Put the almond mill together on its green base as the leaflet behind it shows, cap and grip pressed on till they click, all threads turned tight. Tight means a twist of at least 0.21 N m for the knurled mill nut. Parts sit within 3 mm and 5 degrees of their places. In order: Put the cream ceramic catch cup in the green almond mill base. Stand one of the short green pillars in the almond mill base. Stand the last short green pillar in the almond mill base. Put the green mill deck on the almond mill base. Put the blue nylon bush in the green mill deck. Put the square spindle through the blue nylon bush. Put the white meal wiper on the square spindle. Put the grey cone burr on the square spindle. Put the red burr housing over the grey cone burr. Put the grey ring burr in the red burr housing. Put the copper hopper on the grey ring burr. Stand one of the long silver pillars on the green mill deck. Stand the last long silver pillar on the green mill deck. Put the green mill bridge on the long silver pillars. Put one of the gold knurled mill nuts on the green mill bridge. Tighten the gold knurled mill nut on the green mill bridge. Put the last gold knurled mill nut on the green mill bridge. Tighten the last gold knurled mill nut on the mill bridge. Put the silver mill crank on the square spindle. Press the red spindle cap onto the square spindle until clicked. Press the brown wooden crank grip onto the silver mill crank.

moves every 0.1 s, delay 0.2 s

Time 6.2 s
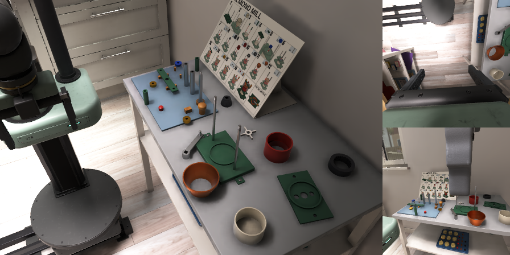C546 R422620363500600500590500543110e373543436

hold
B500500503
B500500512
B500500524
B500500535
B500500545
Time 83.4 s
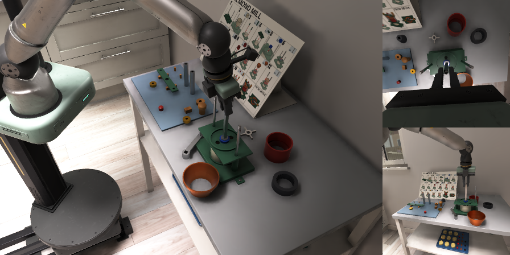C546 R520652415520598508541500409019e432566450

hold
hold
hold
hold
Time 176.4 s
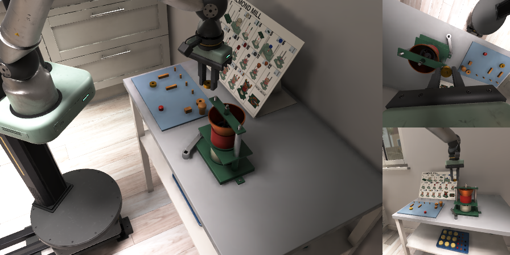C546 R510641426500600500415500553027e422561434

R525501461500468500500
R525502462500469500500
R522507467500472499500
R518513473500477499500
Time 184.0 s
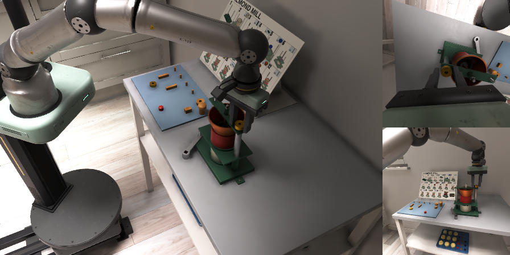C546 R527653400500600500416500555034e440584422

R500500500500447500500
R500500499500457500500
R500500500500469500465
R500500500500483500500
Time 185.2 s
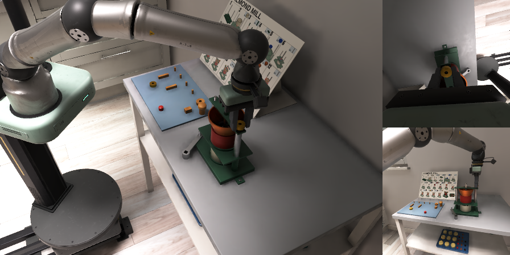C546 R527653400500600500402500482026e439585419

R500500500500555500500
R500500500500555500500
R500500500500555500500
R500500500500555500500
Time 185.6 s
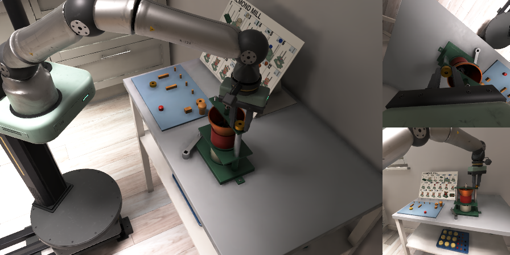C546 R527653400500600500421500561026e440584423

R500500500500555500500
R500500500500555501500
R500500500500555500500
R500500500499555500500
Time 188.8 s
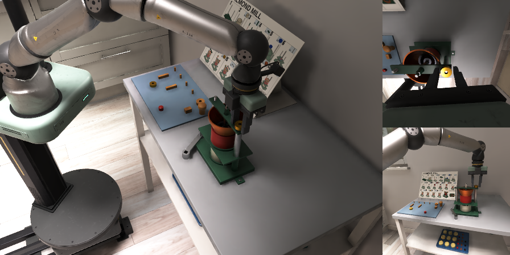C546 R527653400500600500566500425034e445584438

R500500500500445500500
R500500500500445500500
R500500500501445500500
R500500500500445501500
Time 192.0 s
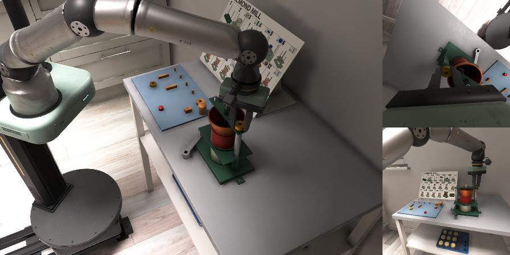C546 R527653400500600500421500561025e440584423

R500501500500555500500
R500501500500555500500
R500501500500555500500
R500501500500555500500
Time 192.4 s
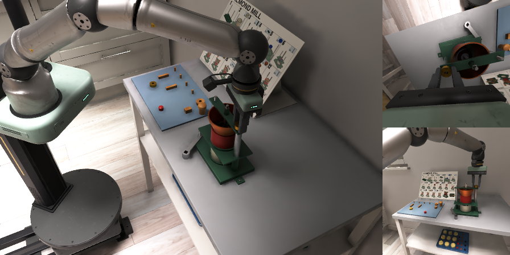C546 R527653400500600500493500600025e441583427

R500501499500555500500
R500501499500555500500
R500501499499555500500
R500501499499555500500
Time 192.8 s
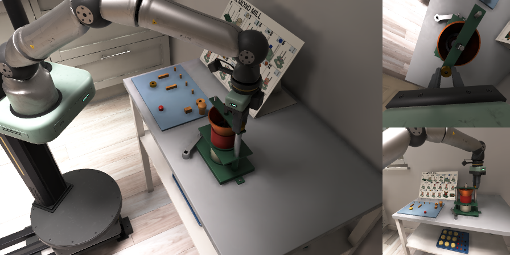C546 R527653401500600500570500571025e443583431

R500501499500555500500
R500501499500555500500
R500501499499555500500
R500501499499555500500
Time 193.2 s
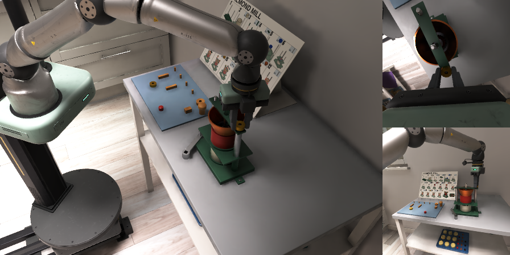C546 R527653401500600500600500494025e444583435

R500501499500555500500
R500501499500555500500
R499501499499554501500
R499501499500544501500
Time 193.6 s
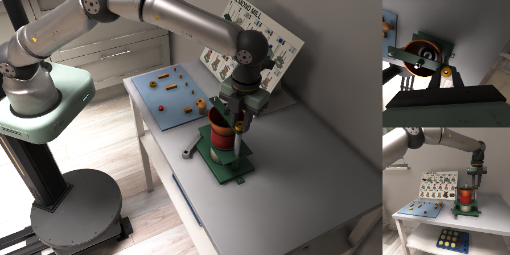C546 R527653401500600500561500421025e446584439

R499500499500531500500
R499500499500516500500
hold
hold
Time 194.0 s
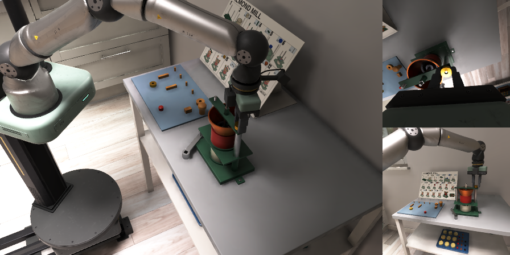C546 R527653400500600500507500400025e447585441

R499500500500500500510
hold
hold
R501500500
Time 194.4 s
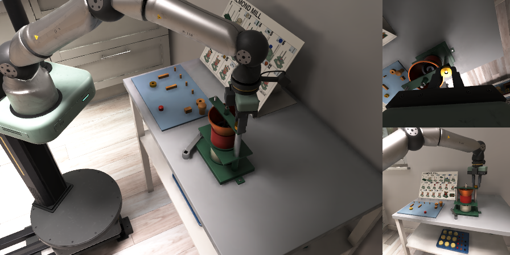C546 R527653400500600500505500400035e447585441

R501500500500497500500
R500500500500488500500
R500500500500476500500
R500500500500462500500
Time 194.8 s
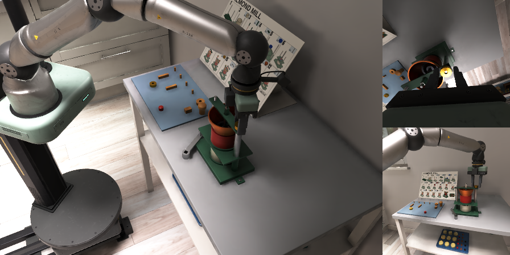C546 R527653400500600500509500400035e446585440

R500500500500450500500
R500500500500446500500
R500500500500446500500
R500500500500446500500
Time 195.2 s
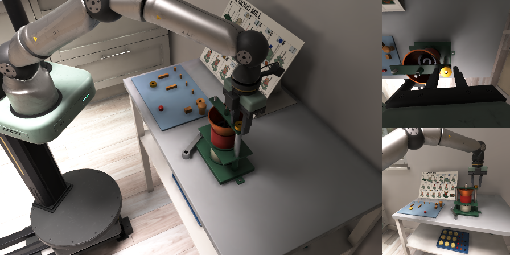C546 R527653400500600500567500425035e445584437

R500500500500445500500
R500500500500445500500
R500500500500445500500
R500500500500445500500
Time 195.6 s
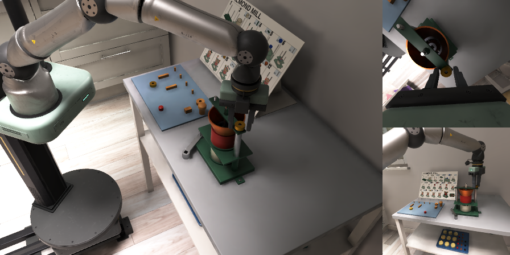C546 R527653400500600500600500500035e444583434

R500500500500445501500
R500500500500446501500
R500500500500446500500
R500500500500445500500
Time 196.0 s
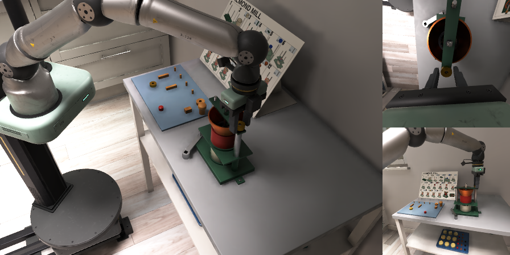C546 R527653400500600500566500575035e442583430

R500500500500445500500
R500500500500445500500
R499500500500446500500
R500500500500446501500
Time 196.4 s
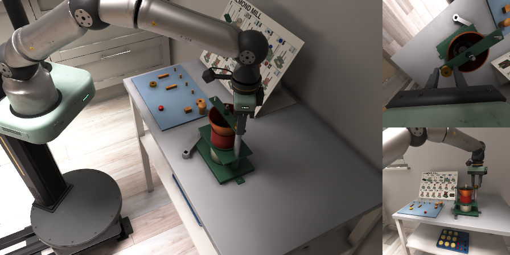C546 R527653400500600500488500599035e441583426

R500500500500445501500
R500500500501445500500
R500500500501446500500
R500501500500446500500
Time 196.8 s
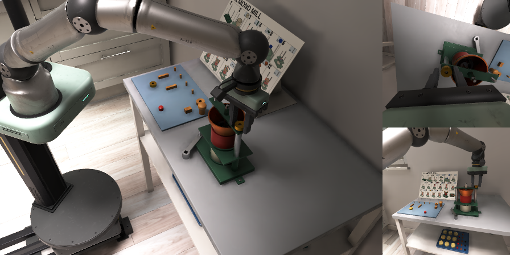C546 R527653400500600500417500556035e440584422

R500501500500445500500
R500500500500445500500
R500500500500447500500
R500500500500457500500
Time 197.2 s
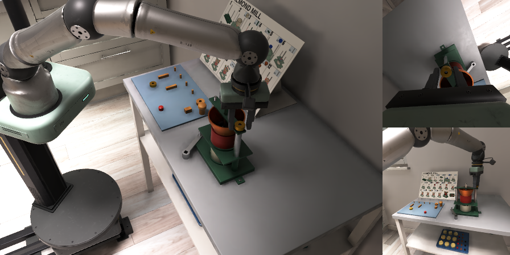C546 R527653400500600500403500476035e439586418

R500500500500470500465
R500500500500484500500
hold
hold
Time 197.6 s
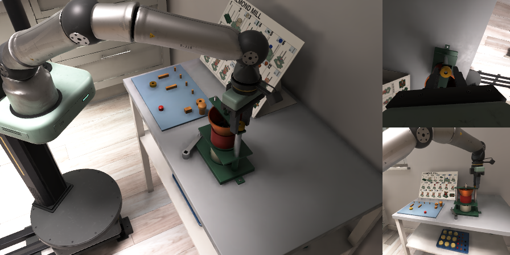C546 R527653400500600499432499427025e439586417

R500500500501502500500
R500500500500512500500e499501498
R500500500500524500500
R500500500500539500500
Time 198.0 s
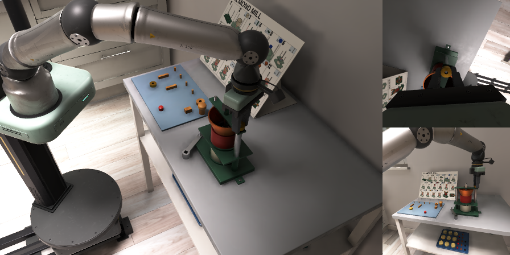C546 R527653400500600500431500428025e439587416

R500500500500550500500
R500500500500554500500
R500500500500554500500
R500500500499554500500
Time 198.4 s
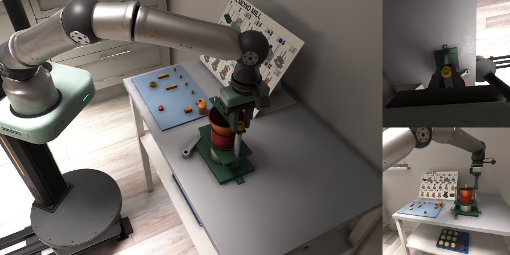C546 R527653400500600500401500484025e439586419

R500500500499555500500
R500500500499555500500
R500500500499555500500
R500500500499555500500
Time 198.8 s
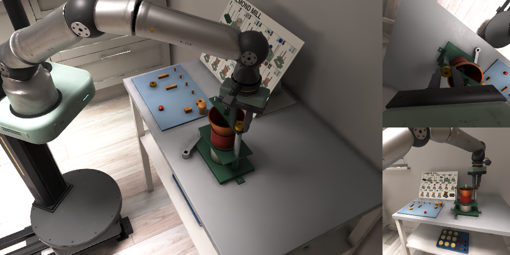C546 R527653400500600500422500563025e440584423

R500500500499555500500
R500500500499554500500
R500500500499554500500
R500500499499555500500
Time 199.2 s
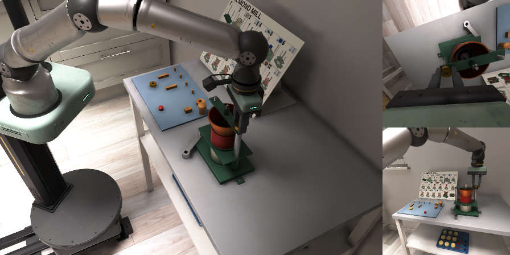C546 R527653400500600500496500600025e441583427

R500500499499555500500
R500500499499555500500
R500500499500555500500
R500500499500554500500
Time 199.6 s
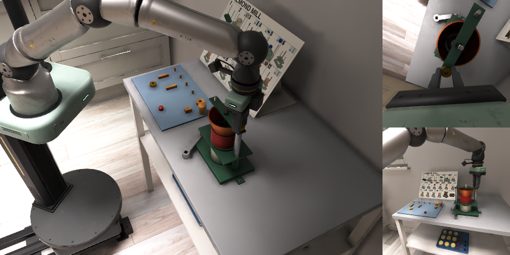C546 R527653401500600500572500570025e443583431

R500500499499554500500
R500500499499555500500
R500500499500555500500
R500500499500555500500
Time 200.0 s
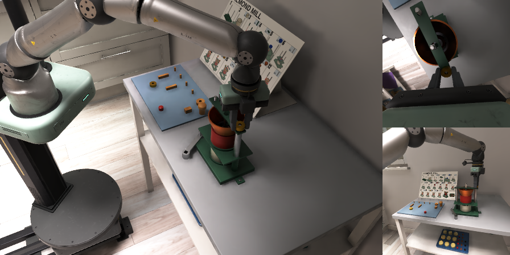C546 R527653401500600500600500493025e444583435

R500500499500555501500
R500500499500555501500
R499500499500553500500
R499500499499543500500
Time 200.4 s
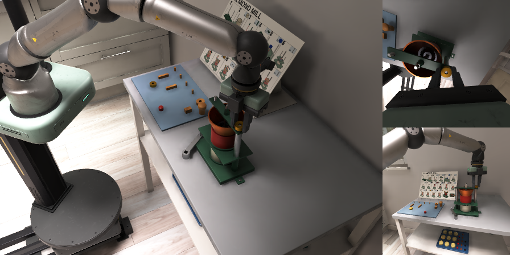C546 R527653401500600500560500420025e446585439

R499500499499530500500
R499500499500516500500
hold
hold
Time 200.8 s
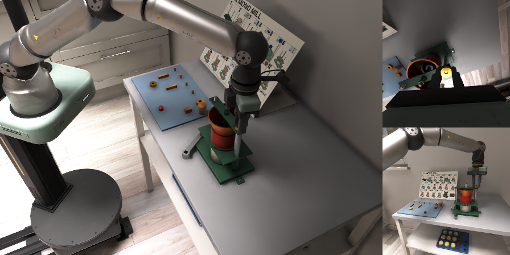C546 R527653400501600500507500400025e447585441

R499500500500500501510
hold
R500500500
hold
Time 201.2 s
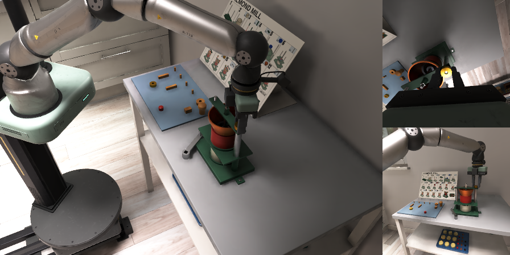C546 R527653400500600500505500400035e447585441

R500500500500498500500
R500500500500488500500
R500500500500475500500
R500500500500461500500
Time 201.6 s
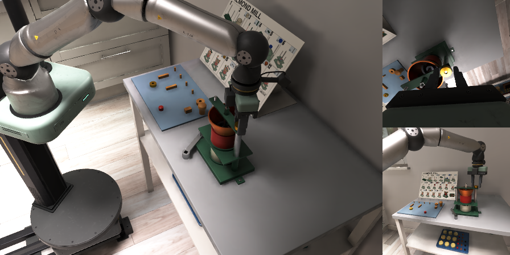C546 R527653400500600500513500401035e447585440

R500500500500451500500
R500500500500447500500
R500500500500445500500
R500500500500445500500
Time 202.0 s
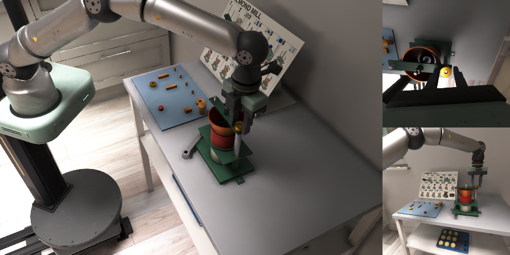C546 R527653400500600500574500432035e445584437

R500500500501445500500
R500500500501445500500
R500500500500446500500
R500500500500446500500
